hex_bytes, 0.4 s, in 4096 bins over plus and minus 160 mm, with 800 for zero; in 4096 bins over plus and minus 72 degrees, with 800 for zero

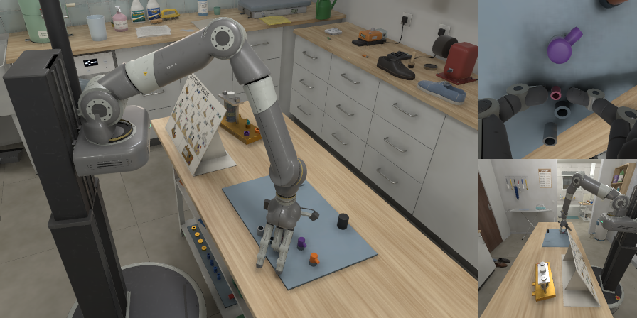R 136 924 881, 0 100 0, -39 0 -92, 24, tips 0 -25 158, 30 125 156, 0 22 160, -30 125 157. Base. Camera 936, 0 57 82, 100 0 0

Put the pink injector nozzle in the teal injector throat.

806800805800800800E8780083A8058008008008007BF800800800800800800800
